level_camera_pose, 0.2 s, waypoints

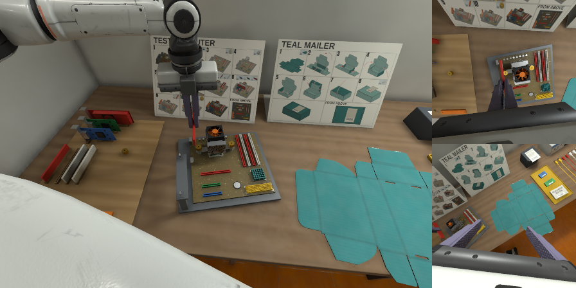R 320 139 110, 15 91 40, 71 18 -68, 128. L -64 362 383, -1 100 0, 100 1 9, 5. Base. Camera 529, 0 77 64, 100 0 0
R580535277515591540571518432128 L484591346499600500600501509005 B500500500

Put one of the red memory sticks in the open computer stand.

R580535277514591540571519432128 L510591348500600500600500506000
